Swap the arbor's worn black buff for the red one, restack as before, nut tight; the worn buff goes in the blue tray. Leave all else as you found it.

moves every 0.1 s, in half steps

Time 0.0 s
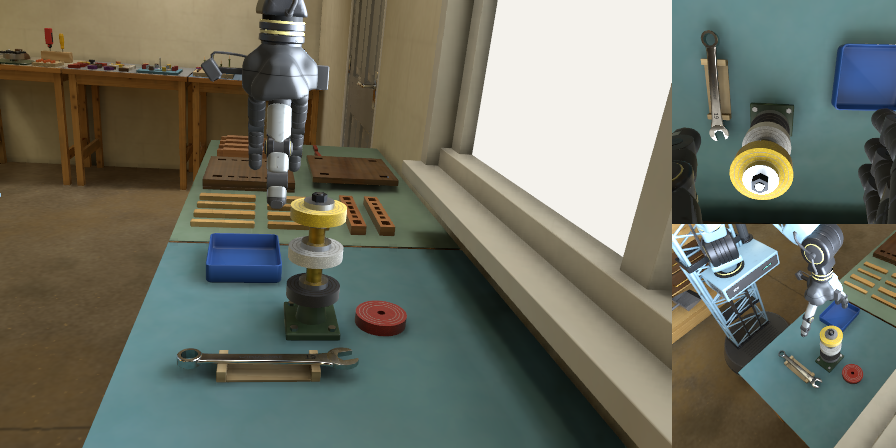C520 R485554441500600500490500599152t500408676i530590678m500590678r470590678e390424414

hold
Ri500503499r500503499
Ri500513494r500513494
Ri500520490r500520490
Ri500528482r500528482
Ri500522485r500522485
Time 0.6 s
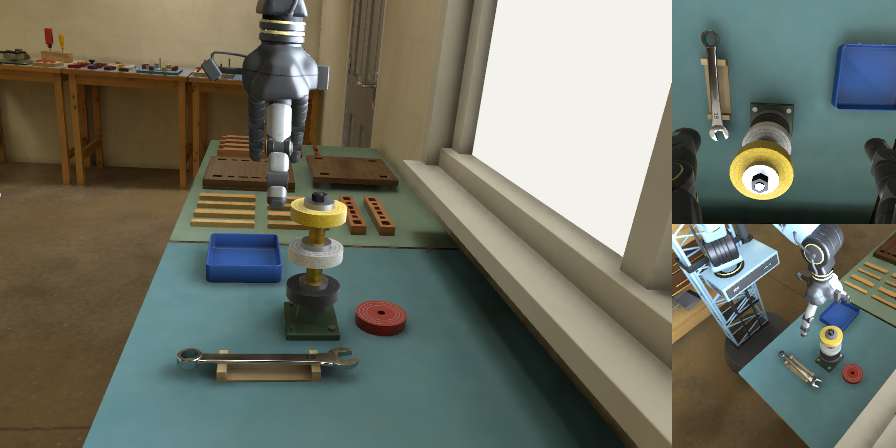C520 R485554441500600500490500599152t500407676i530613666m500590678r470613666e390424414

Ri500515489r500515489
Ri500508494r500508494
hold
hold
R506496497500516500500t500504500m500497500
R516492494500540500500t500507500m500493500
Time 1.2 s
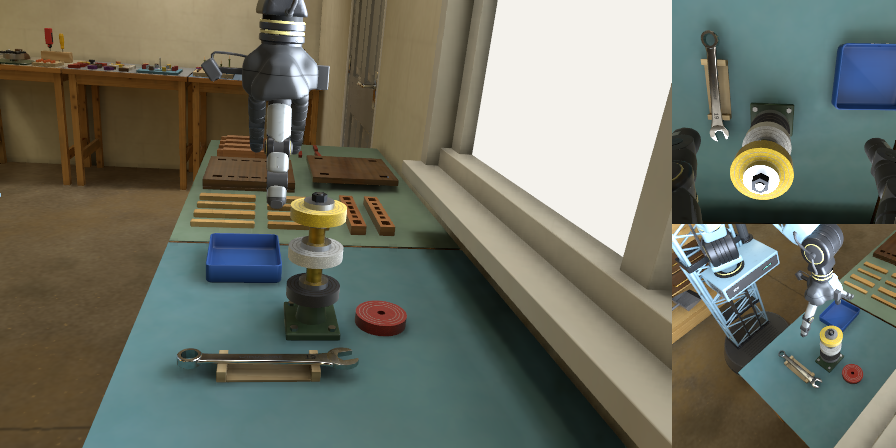C520 R485554441500600500490500600152t500407676i530624658m500590678r470624658e390424414

R529488490500568500500t500510500m500490500
R538486488499586501500t500511500m500489500
R540484485499596501500t500510499m500490499
R540482485500600500500t500508499m500490499
R536484486500590500500t500506499m500489499
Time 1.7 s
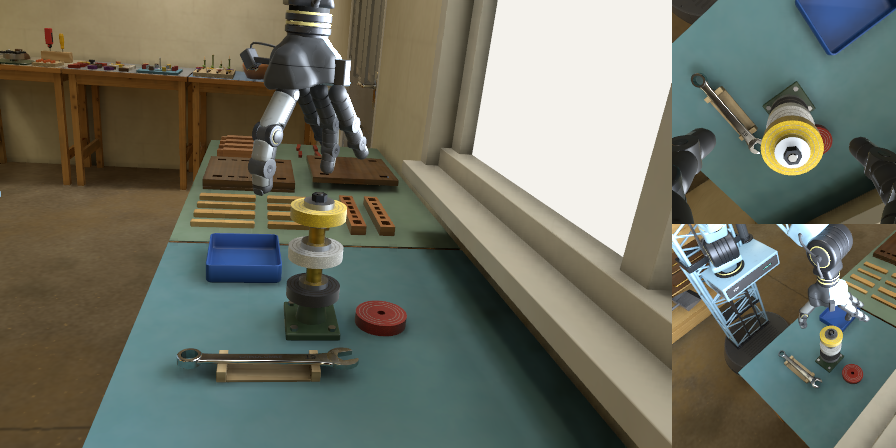C520 R494550437500600500561500579127t500423676i530623658m500573678r470623658e395426417

R529486490500574500500t500506500m500489500
R519492494500546500500t500507500m500489500
R509496498499520499500t500508500m500489500
R501498499499504499500t500508500m500488500
R500500500t500509500m500488500
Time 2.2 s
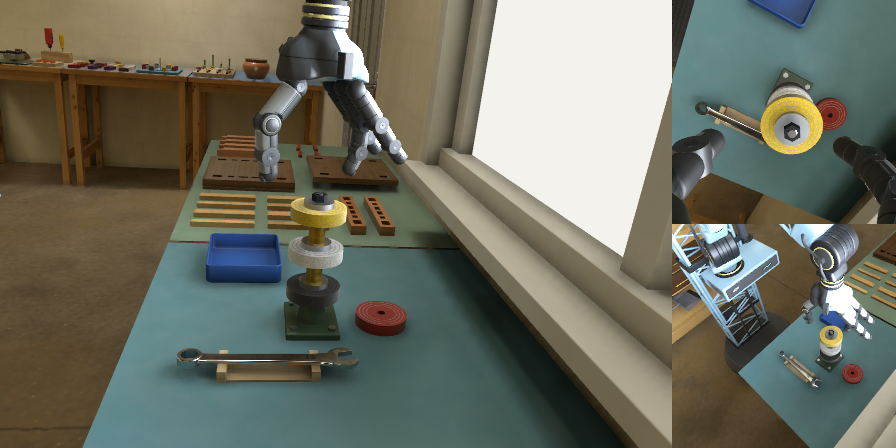C520 R498548436500600500586500551101t500432676i530623658m500557678r470623658e397427419

Rt500509500m500488498
Rt500509500m500488492
Rt500509500m500488487
Rt500509500m500489485
Rt500509500m500490490
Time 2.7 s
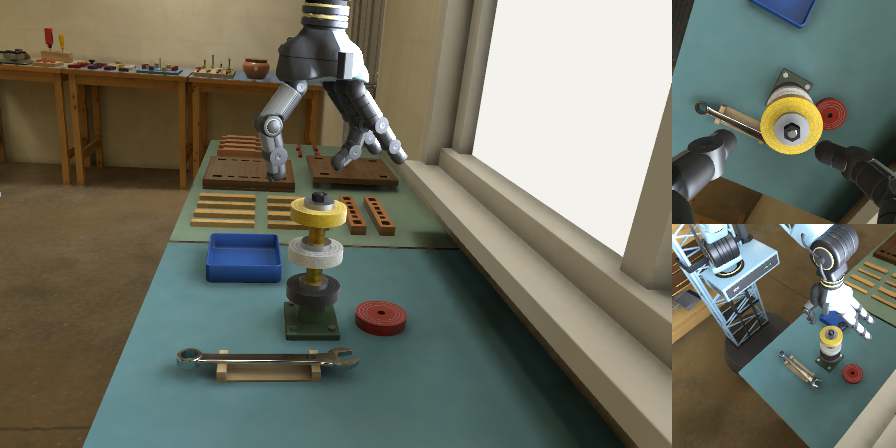C520 R498548436500600500586500552073t500442676i530623658m500538668r470623658e397426419

Rt500510497m500490495
Rt500511491m500491498
Rt500512487m500494499
R500500500500512500500t500511484m500496499
R501502499500542500500t500510489m500498500
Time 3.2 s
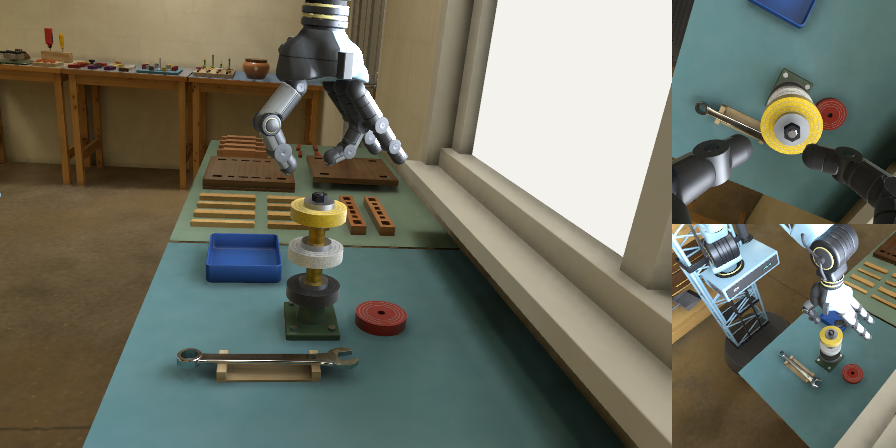C520 R498548436500600500587500550042t500461664i530623658m500526660r470623658e397426419

R503504500501570499500t500509494
R503506500500586500500t500507498
R503504500500590500500t500506500
R504504499500592500500t500494503m500498499
R504506499500592500500t500503501m500500499
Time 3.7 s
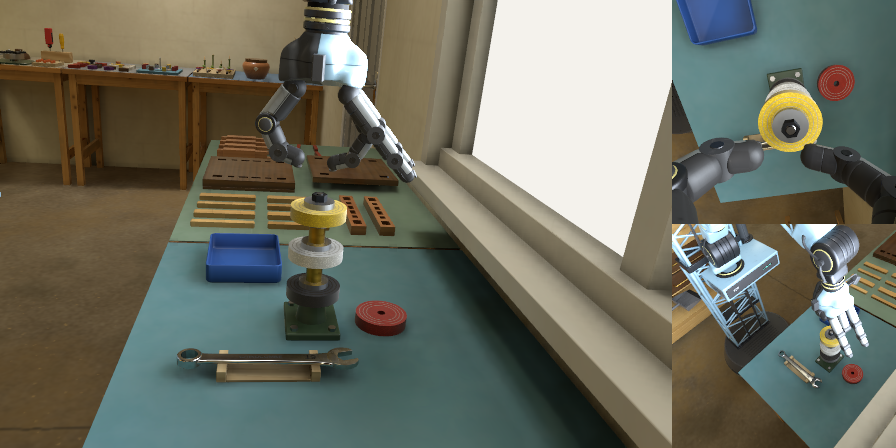C520 R499549436500600500598500481031t500470658i530623658m500524660r470623658e397427423

R503506500500592500500t500503500m500501500
R503506500500592500500m500501501
R503504500500592500500
R504506499499594501500
R506506500499596501500
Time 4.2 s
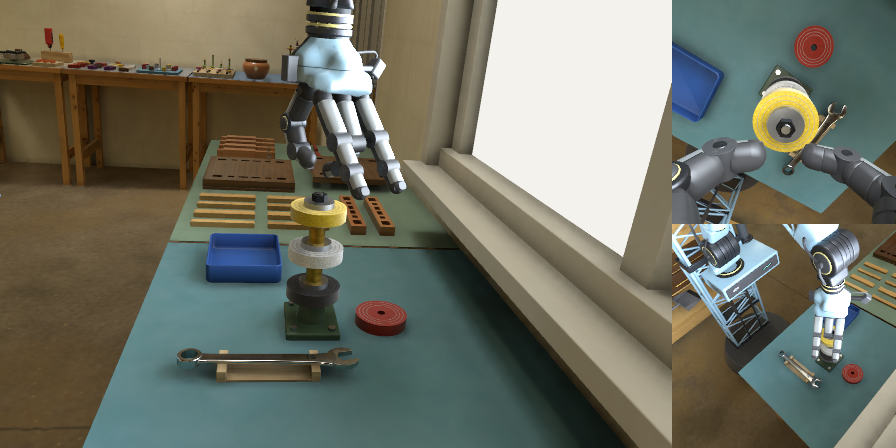C520 R500550436500600501553501415029t500473658i530623658m500525660r470623658e398427429

R503506500500596500500
R503506500499596499500
R503506500499596499500
R504506502499596501500
R504506499500596500500
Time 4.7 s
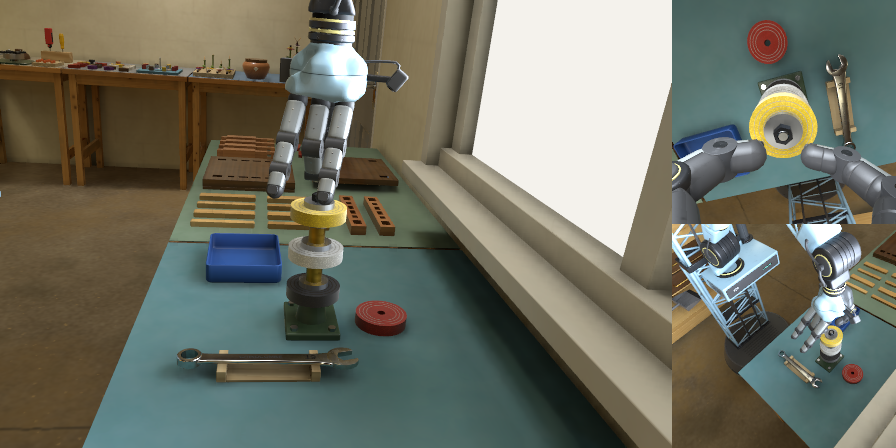C520 R501552436500600500472500404029t500473658i530623658m500525660r470623658e399429435

R504508499500594500500
R503516500500592500500
R503526500499570501500e513510518
R501538499499536501500
R500538497
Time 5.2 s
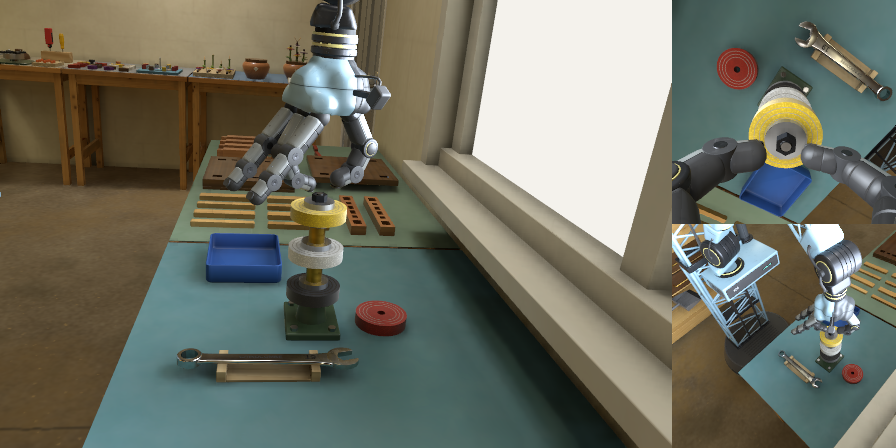C520 R502557436500600500419500441029t500473658i530623658m500525660r470623658e402431441

R499530499
R500516500
R500506500
hold
hold
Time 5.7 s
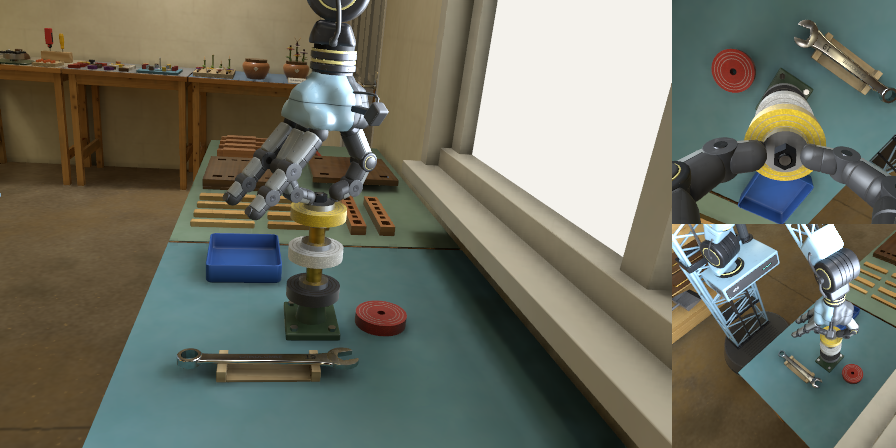C520 R502561436500600500419500441028t500473658i530623658m500524660r470623658e403432441

Rt500498500
R497498503500496500500m500497500
R496492504500494500500m500495500
R496492504501492499500
R499496501501492499500m500496500
R500500500500492500500m500496500
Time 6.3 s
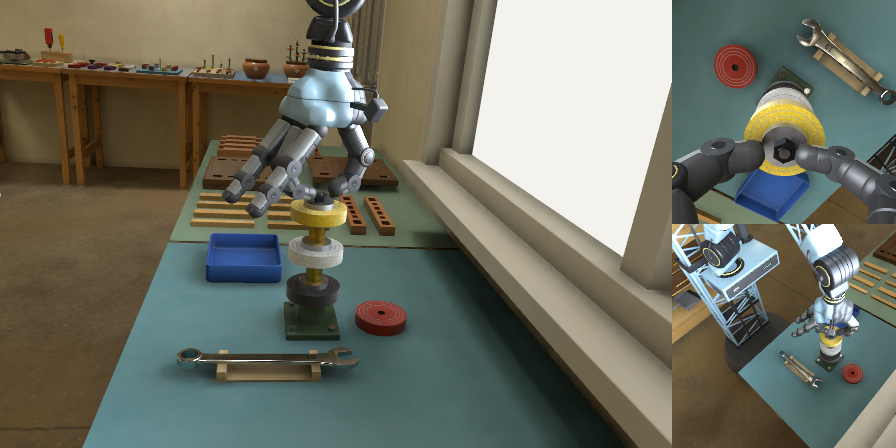C520 R501560436500600501422501437025t500471658i530623658m500520660r470623658e402431440

R500500500500492500500m500496500
R499498501500492500500t500503499i500501499m500497499r500501499
R500500500500494500500t500509497i500498502m500489494r500498502
R500500500500494500500t500514494i500494505m500481489r500494505
R500500500500488500500t500513495i500491507m500481489r500491507
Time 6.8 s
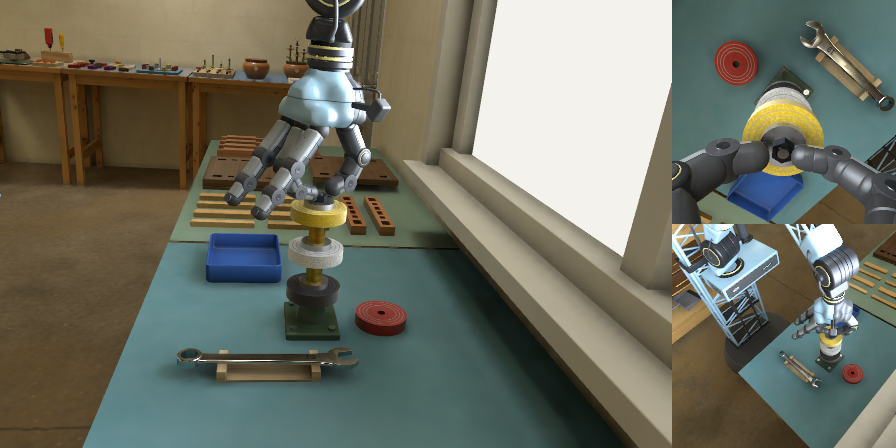C520 R501560436500600500426500433015t500478655i530621661m500516658r470621661e402431440

R504498502500458500500t500511496i500491507m500480489r500491507
R504500502500426500500t500511495i500494504m500479488r500494504
R503500503500406500500t500512495i500498502m500477487r500498502
R501500501500402500500i500499500m500476486r500499500
R500500503500402500500t500512494i500501499r500501499
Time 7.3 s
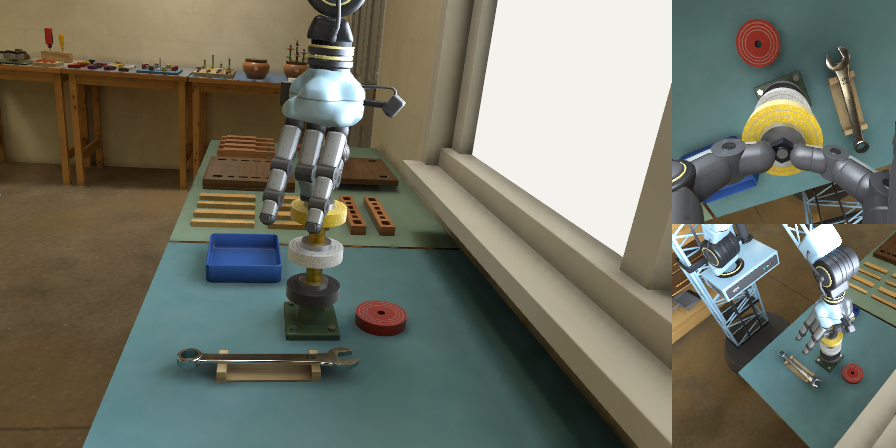C520 R501560436500600500477500403012t500480656i530608670m500515660r470608670e402430435

R500502503501404499500i500499501r500499501
R500502503501404499500i500494503r500494503
R500502503500404500500i500495503r500495503
R500502503500404500500i500498501r500498501
R499502501500404500500i500497502r500497502
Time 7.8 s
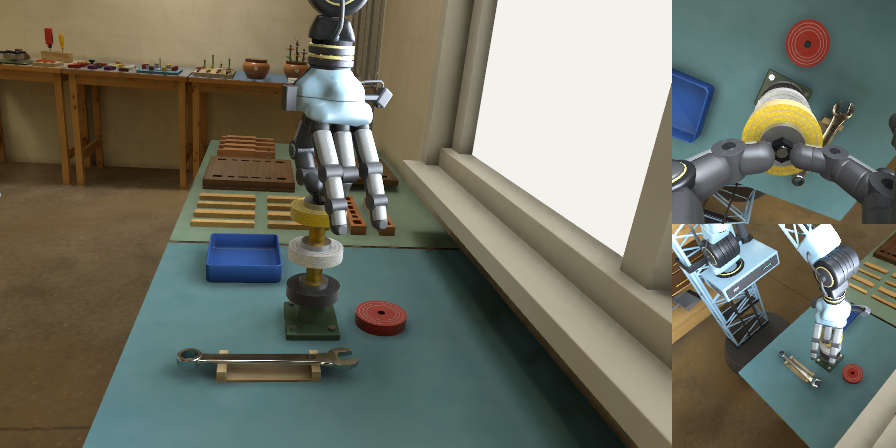C520 R501560436500600500556500417012t500480656i530604673m500515660r470604673e403430429

R499502501500404500500
R499502501500402500500
R499502501501402501500i500499500r500499500
R499502501501404501500
R497502500500404500500
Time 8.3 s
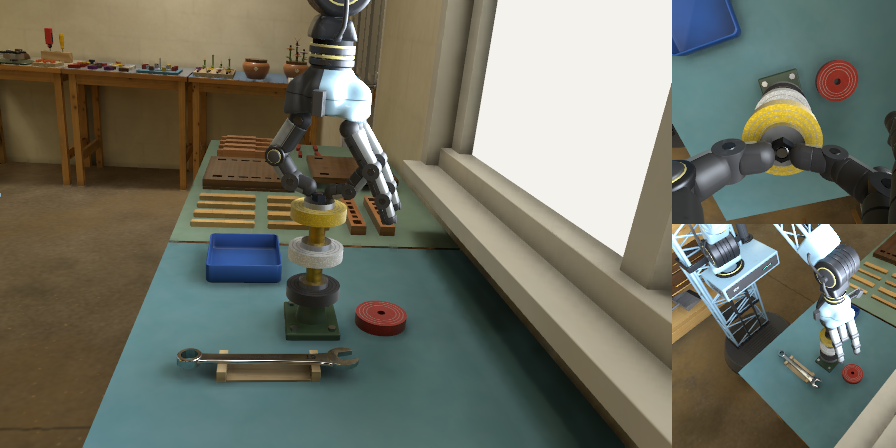C520 R501559436500600500599500486012t500480656i530600674m500515660r470600674e404430422

R497502500501404499500i500498501r500498501
R497502500500404500500
R499502499500404500500
R499502499500404500500e505504463
R497502497501404501500
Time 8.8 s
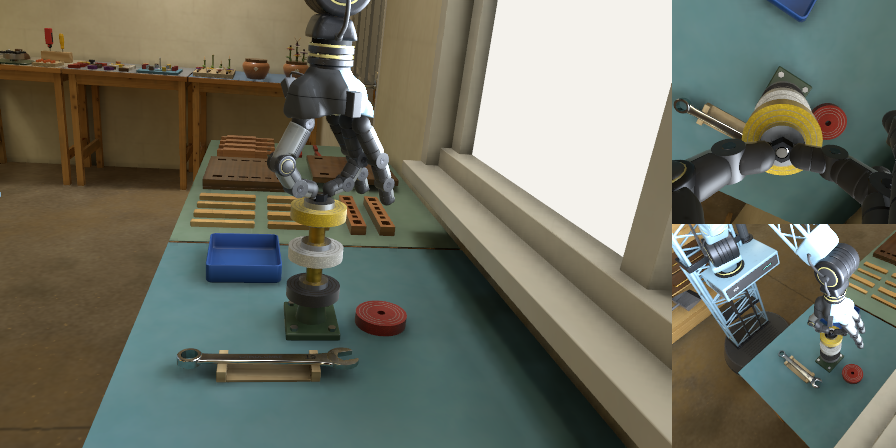C520 R501559436501600500577500564012t500480657i530598675m500515660r470599675e405431415

R497502497501404501500
R500502497500404500500
R500502497501404499500
R500502497500404500500
R500502497500404500500
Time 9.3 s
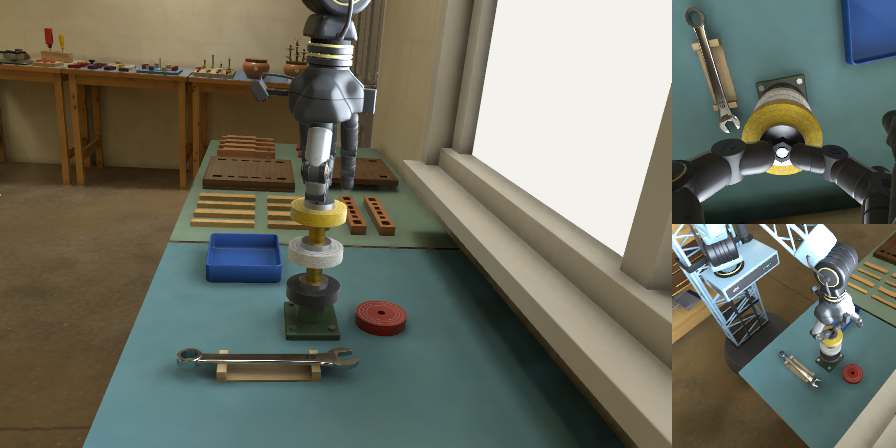C520 R501559437500600500504500600012t500480657i530598675m500515660r470598675e406432407

R502502496500404500500
R502502496501404501500
R503500497501404501500
R503500497500404500500
R503500497501404499500
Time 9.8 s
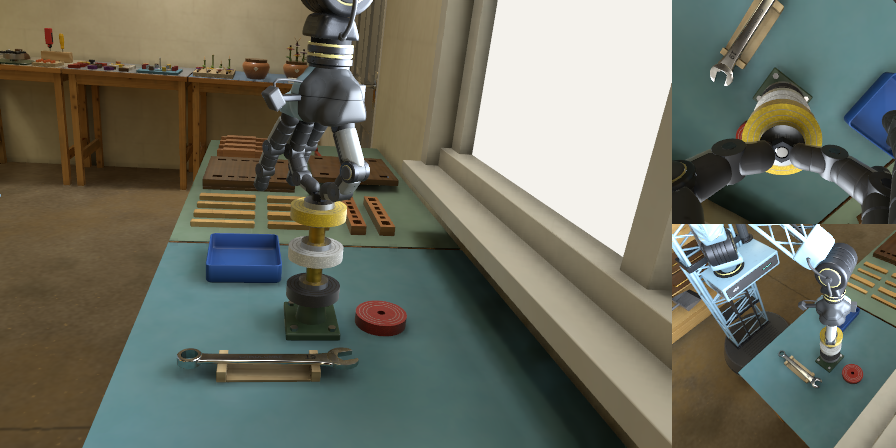C520 R501559436500600500429500570012t500480657i530598675m500515660r470598675e407434399

R503500497501404499500
R504502499500404500500
R504500499500404500500
R504500499500410500500
R504500499501440499500
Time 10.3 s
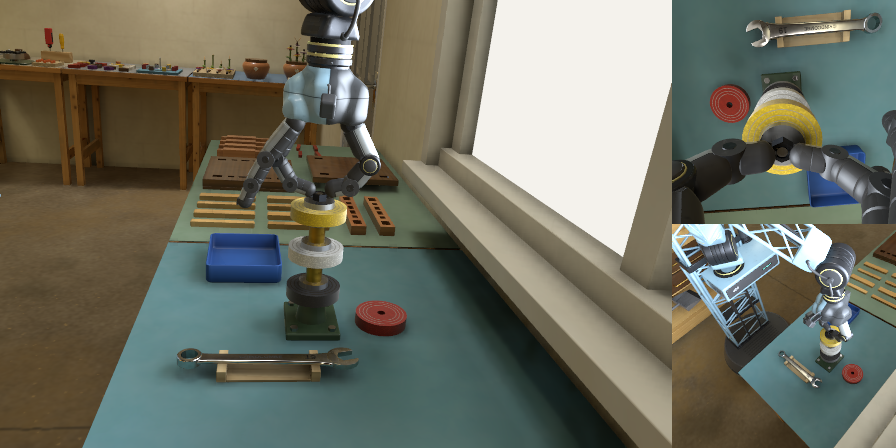C520 R501559436500600500400500495012t500480657i530598675m500515660r470598675e409438389

hold
R503502500500496500500
hold
hold
R504500502500502500500t500506497m500487493
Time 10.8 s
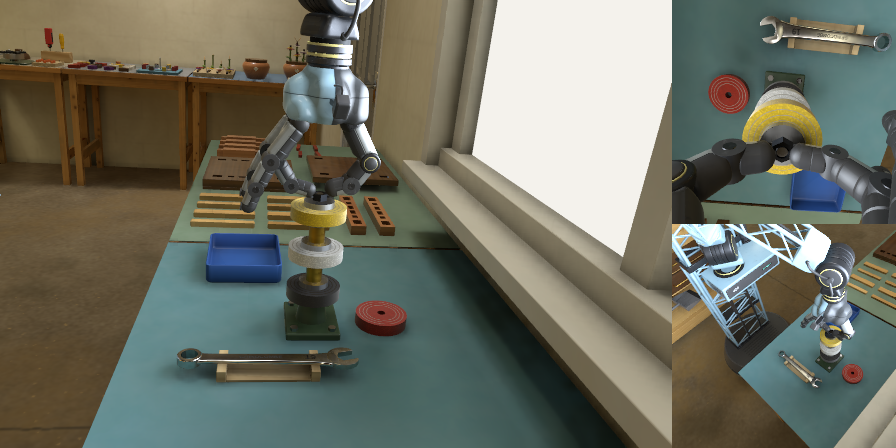C520 R501559436500600500401500484012t500480657i530598675m500515660r470598675e409438388

R504498502500504500500t500499500m500499500
R504498502500504500500m500501500
R503500500500504500500
R503500500500506500500t500498500
R501500499500506500500t500498500m500501500
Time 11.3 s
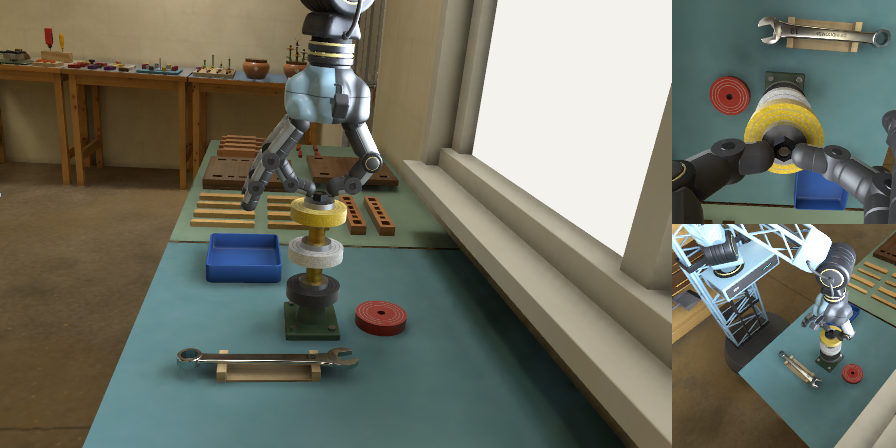C520 R501559436500600500401500488014t500480656i530598675m500517660r470598675e410438389

R500500500500506500500t500496500m500503500
R500502500500512500500t500497500m500504500
R500502500500544500500t500498500
R500500500500576500500i500506497r500506497
R500498503500594500500t500500501i500515491r500515491
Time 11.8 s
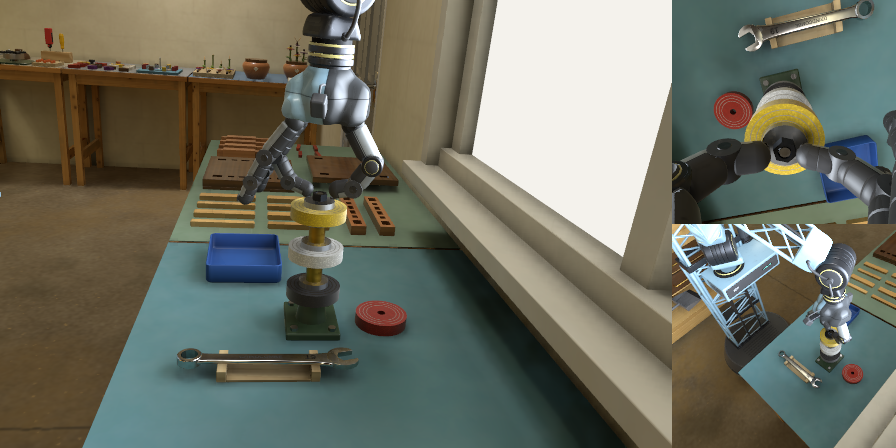C520 R501559436500600500403500525021t500476656i530601674m500521660r470601674e409437392

R500498500500598500500i500520487r500520487
R499500499500598500500i500517487r500517487
R500500500500598500500i500511491r500511491
R499500501499598501500i500508494r500508494e495492531
R500500500499598501500
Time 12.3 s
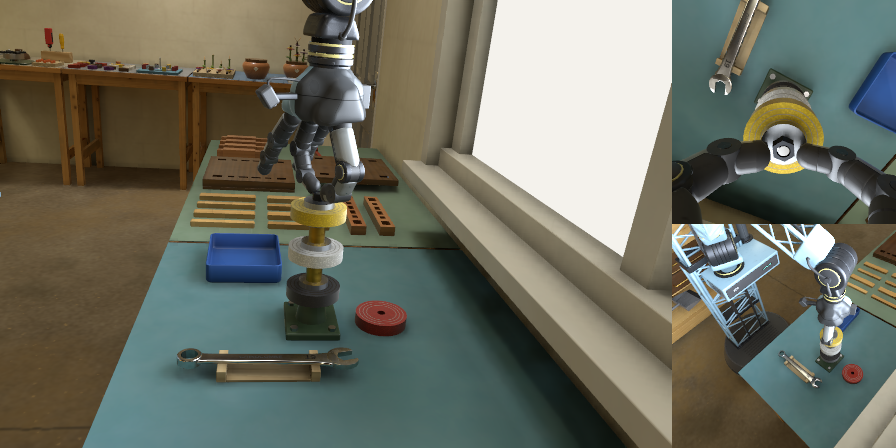C520 R501559436500600500456500590022t500476657i530622659m500521660r470622659e407433402

R499500499500598500500i500503497r500503497
R500498500500598500500
R500500500500598500500i500501499r500501499
R501500499499598501500
R500500500500598500500
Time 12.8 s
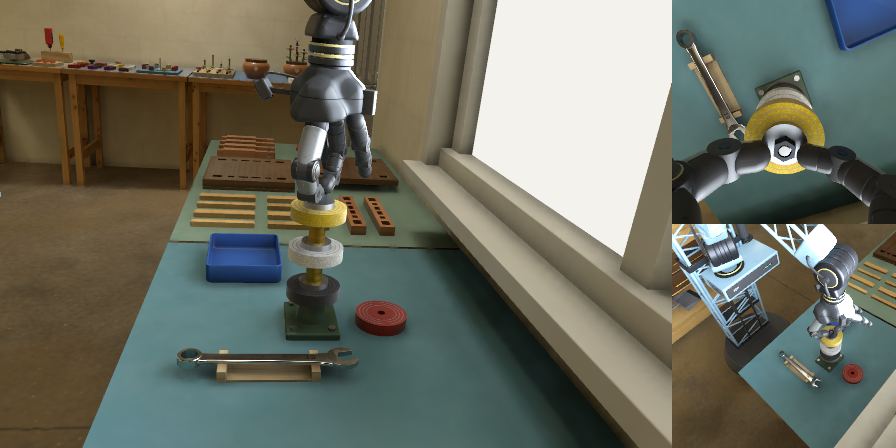C520 R501559436500600500532500595022t500476657i530624657m500521660r470624657e405431410

R499500501500598500500
R499500501500598500500
R500500500499596501500
R500500500499596501500
R500500500500598500500
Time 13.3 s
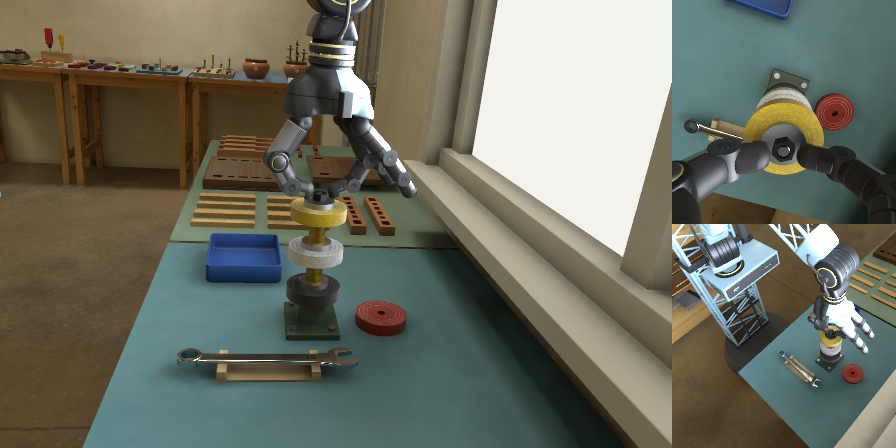C520 R501559436500600500596500530022t500476657i530624657m500521660r470624657e404430418

R500498500500598500500
R500498500500598500500
R500500500499598501500
R499500501499598501500
R500500500499598499500
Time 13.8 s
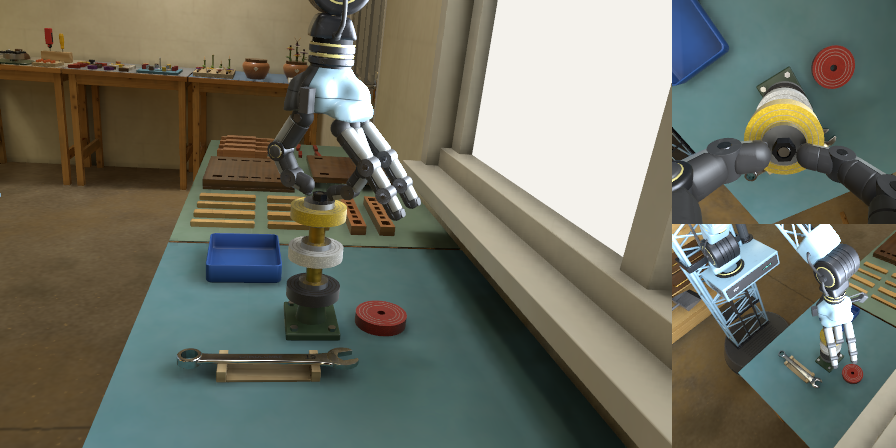C520 R501559436500600501589501454022t500476657i530624657m500521660r470624657e403430425

R500500500499598499500
R499500499500598500500
R500500500500596500500
R500500500499596501500e499502520
R499500501499598501500
